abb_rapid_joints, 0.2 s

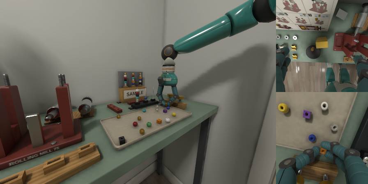R joints 119 101 -105 109 100 -69 12, 457 -420 807, 0 0 -100, 96 29 0, 4, tips 0 -12 145, 12 6 145, -12 12 147. L joints 151 73 -97 89 -60 101 -43, 509 225 1079, 0 0 -100, 0 -100 0, 126, tips 0 75 145, 12 -74 147, -12 -74 147. Torso joints 365. Base. Head -34 10. Camera 170 -53 943, 81 -55 -18, -56 -83 0
T_ROB_R: MoveAbsJ [118.6,101.3,-105.0,108.6,99.5,-69.0,11.8], vmax, fine, tool0;
T_ROB_R: g_MoveTo 3.6;
T_ROB_R: Set_thumb [0.0,-12.1,144.8];
T_ROB_R: Set_index [11.5,5.5,145.2];
T_ROB_R: Set_middle [-11.5,11.6,146.8];
T_ROB_L: MoveAbsJ [151.1,73.3,-96.9,89.4,-59.5,100.5,-43.1], vmax, fine, tool0;
T_ROB_L: g_MoveTo 126.1;
T_ROB_L: Set_thumb [0.0,75.1,145.4];
T_ROB_L: Set_index [11.5,-74.0,146.6];
T_ROB_L: Set_middle [-11.5,-74.0,146.6];
Set_torso [365.5];
Set_base [0.0,0.0,0.0];
Set_head [-34.3,10.5];

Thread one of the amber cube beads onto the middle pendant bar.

T_ROB_R: MoveAbsJ [125.4,101.0,-107.7,107.5,101.7,-72.9,9.5], vmax, fine, tool0;
T_ROB_R: g_MoveTo 0.0;
T_ROB_R: Set_thumb [0.0,-8.4,143.4];
T_ROB_R: Set_index [11.5,4.9,144.8];
T_ROB_R: Set_middle [-11.5,7.2,145.0];
T_ROB_L: MoveAbsJ [150.9,73.3,-96.9,89.5,-59.6,100.3,-43.1], vmax, fine, tool0;
Set_torso [366.6];
